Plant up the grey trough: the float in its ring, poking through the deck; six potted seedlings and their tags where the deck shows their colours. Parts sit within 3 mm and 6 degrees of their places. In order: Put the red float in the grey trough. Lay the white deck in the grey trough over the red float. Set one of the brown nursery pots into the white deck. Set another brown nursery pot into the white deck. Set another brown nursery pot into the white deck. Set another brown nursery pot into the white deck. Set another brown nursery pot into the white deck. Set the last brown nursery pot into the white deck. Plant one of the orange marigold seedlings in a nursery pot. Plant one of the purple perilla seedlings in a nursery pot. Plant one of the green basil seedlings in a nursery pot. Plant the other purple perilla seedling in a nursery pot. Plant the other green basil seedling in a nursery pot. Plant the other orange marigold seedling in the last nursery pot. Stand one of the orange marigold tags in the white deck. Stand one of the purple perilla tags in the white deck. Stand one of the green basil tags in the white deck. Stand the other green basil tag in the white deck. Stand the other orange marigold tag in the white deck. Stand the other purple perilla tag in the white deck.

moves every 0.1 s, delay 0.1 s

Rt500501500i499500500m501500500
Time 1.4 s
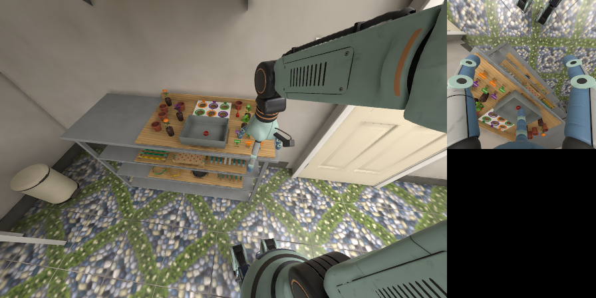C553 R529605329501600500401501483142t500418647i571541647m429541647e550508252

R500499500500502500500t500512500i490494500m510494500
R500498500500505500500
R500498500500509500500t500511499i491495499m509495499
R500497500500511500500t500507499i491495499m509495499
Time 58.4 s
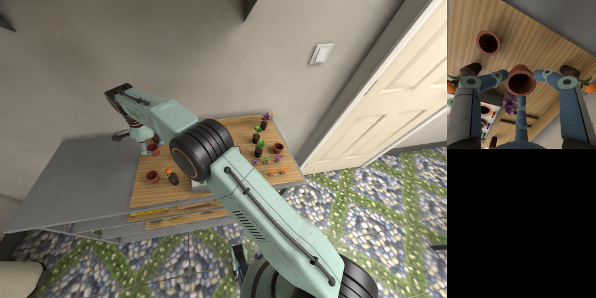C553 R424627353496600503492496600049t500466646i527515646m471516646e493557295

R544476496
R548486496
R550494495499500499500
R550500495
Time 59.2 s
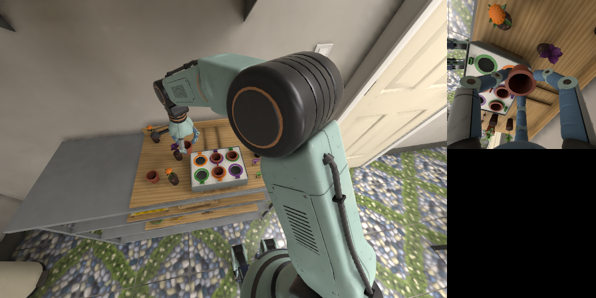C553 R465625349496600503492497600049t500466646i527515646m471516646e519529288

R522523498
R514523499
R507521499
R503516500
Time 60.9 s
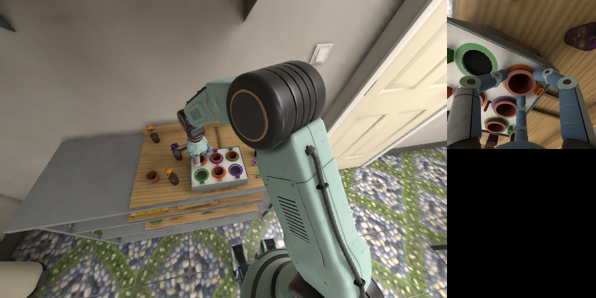C553 R472648349499600501492499600049t500466646i527515646m472516646e517534294

Rt500505498i494496498m506496498
R500501499t500499500i499500500m501500500
R500500499t500498500i502501500m498501500
R500498500t500496500i503502500m496502500
R499491500t500492500i509506500m492504500
R498482500t500492500i509506500m492505501
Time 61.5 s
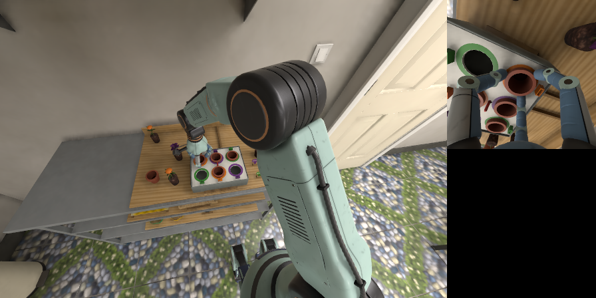C553 R472647348499600501492499600055t500463646i530516646m469517646e518534293

R495473498500501500500t500496501i507504500m495503501
R490468496499502500500i503502500
R477468493499504500500
R464473488500505499500
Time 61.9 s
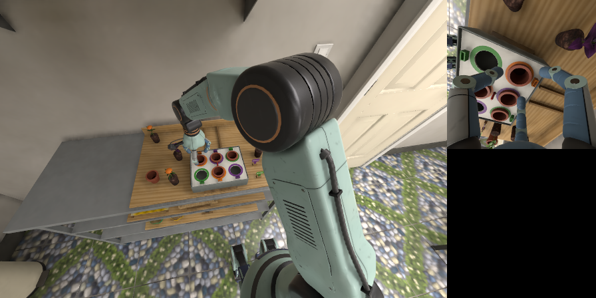C553 R469635347498600500494500600070t500457647i537521646m463521647e518530289

R455482485500506499500
R451492483499506500500
R450500483499506500500
R449505483500507500500
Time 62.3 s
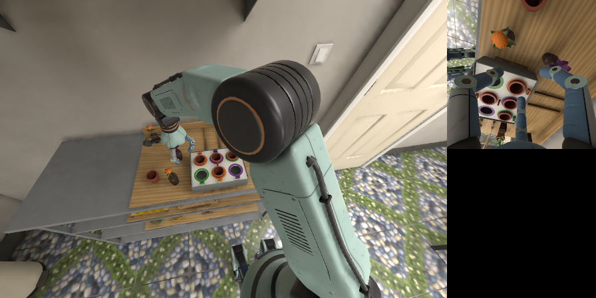C553 R449628340499600500503500600070t500457647i537521646m463521647e508535288

R451511484500507500500
R453517484499506500500
R460523487499505501500
R468527490500504501500
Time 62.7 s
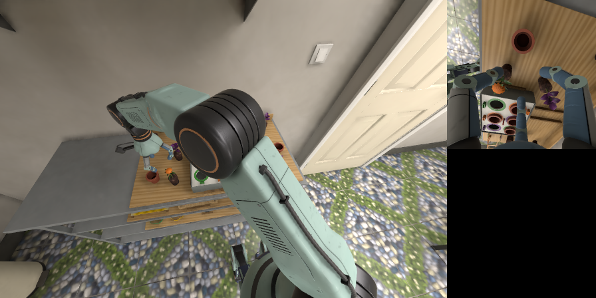C553 R428634333500600499513501599070t500457647i537521646m463521647e495546288

R479528493501503500500
R488527495500502500500
R493524497500502501500
R497519499
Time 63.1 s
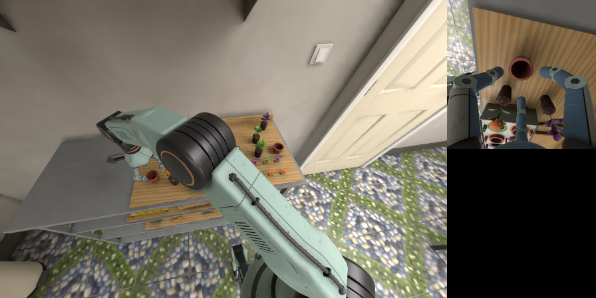C553 R420646331501600499518501598070t500457647i537521646m463521647e488555288

R499510500
R500503500
hold
hold
R500505499t500506500i496498500m505498500
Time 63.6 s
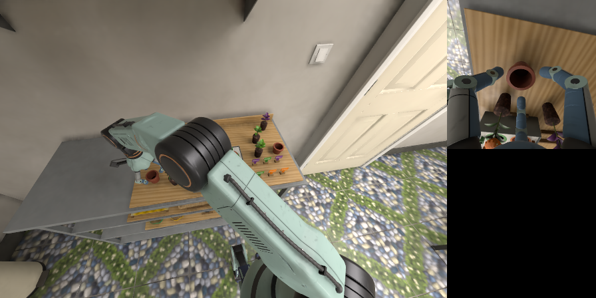C553 R419649330500600500518500598070t500457647i537521646m463521647e488555289

R501510499
R501509499t500506500i496498500
R500505500t500506499i496498500m504497500
R500502500t500506500i496498500m504497500
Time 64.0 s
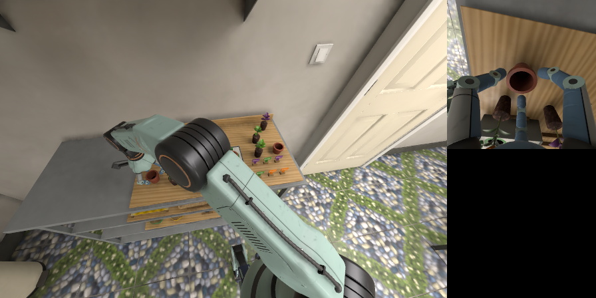C553 R419653330500600500518500598060t500463647i534519647m467519647e487557289

R500501500t500506500i496497500m504497500
Rt500505500i496497500m504498500
Rt500500499i501500500m505498500
Rt500504499i496498499m504498499
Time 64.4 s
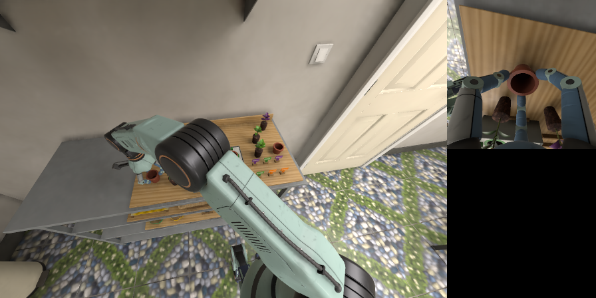C553 R419653330500600500518500598052t500468647i531518647m471517647e487557289

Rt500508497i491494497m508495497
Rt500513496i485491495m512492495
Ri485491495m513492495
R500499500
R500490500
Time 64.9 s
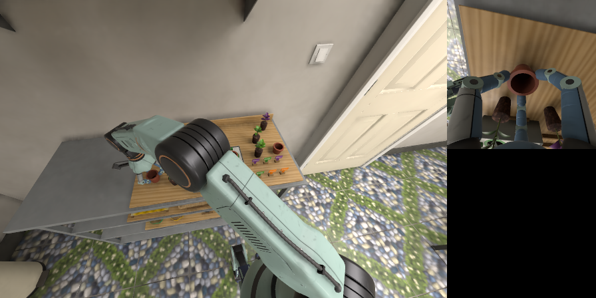C553 R419653330500600500518500598049t500470646i530517646m472516646e487557289

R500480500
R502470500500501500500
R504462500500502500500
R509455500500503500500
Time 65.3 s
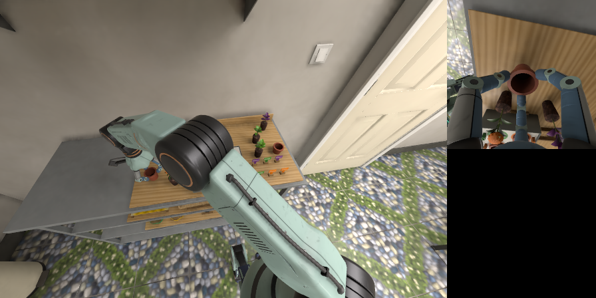C553 R420643330500600500520500598047t500470646i529517646m472516646e490551287

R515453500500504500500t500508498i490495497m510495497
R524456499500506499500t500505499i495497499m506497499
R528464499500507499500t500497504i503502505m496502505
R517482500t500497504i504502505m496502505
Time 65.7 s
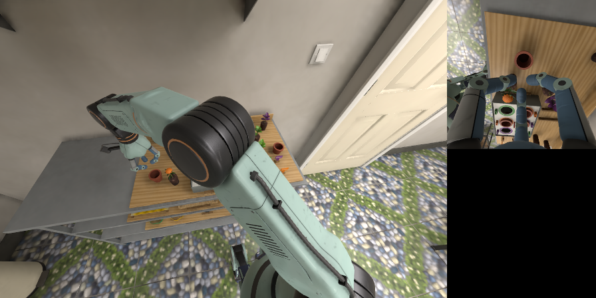C553 R428624330499600501527500596017t500483643i515508642m487508642e500538284

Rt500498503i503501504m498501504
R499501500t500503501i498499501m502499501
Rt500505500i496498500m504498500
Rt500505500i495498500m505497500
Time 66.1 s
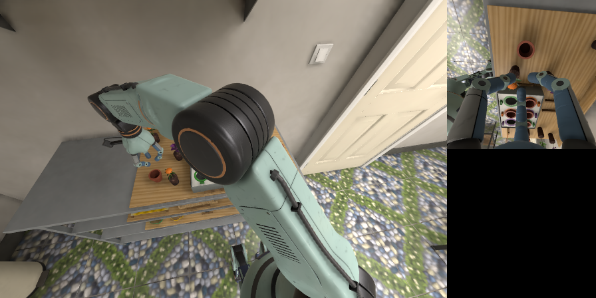C553 R431621330500600500529500596022t500482647i518510647m484509647e501537283

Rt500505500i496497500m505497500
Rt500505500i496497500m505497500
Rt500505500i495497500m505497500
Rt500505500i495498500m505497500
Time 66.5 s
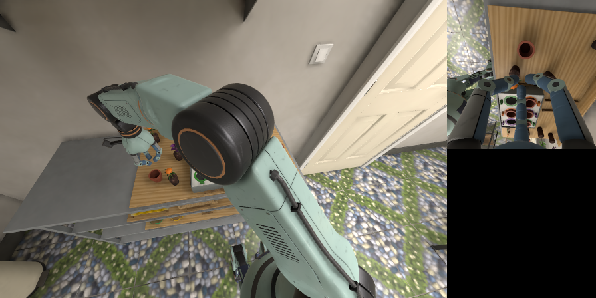C553 R431621330500600500529500596010t500488647i513507647m489506647e501537283

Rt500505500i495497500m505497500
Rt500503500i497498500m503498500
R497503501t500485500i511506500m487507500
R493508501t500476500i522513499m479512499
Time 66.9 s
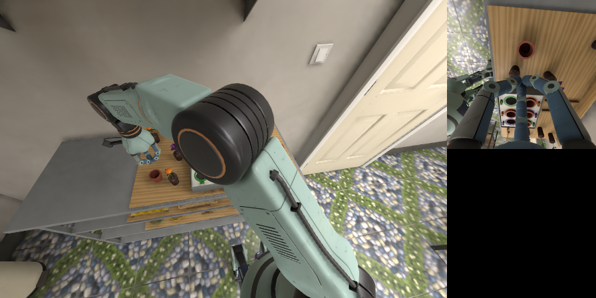C553 R430621330500600500529500596002t500492647i508505647m493504648e500538284

R490517502t500473500i528516500m472516500
R488526503500499500500t500477500i521512500m478513500
R488533503
R489537502
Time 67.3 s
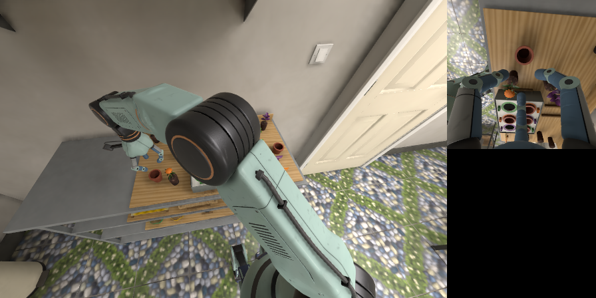C553 R426630331500600500528500596063t500461647i535520647m466520647e495545286

R492536502500499501500
R495531501
R498525501
R499519500
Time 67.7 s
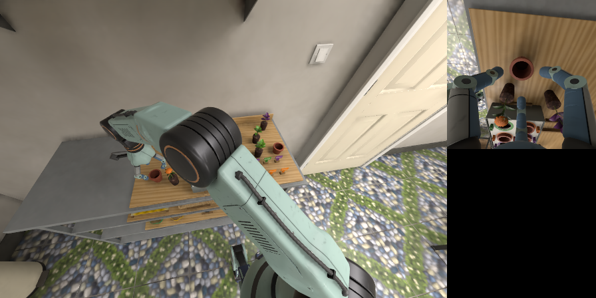C553 R423645331500600500527500596070t500457647i537521647m462522647e491552288

R500513500
hold
hold
R500500500t500502500i499499500m502499500
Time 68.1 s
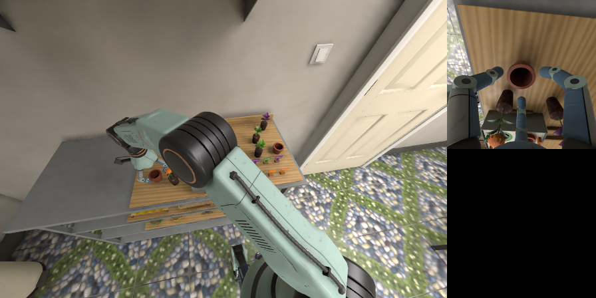C553 R423649332500600500527500596070t500457647i537521647m462522647e490553289

R499506500t500506500i495497500m505497500
R498511499500499499500
R499511499t500506500i495497500m505497500
R500507500t500506500i495497500m505497500
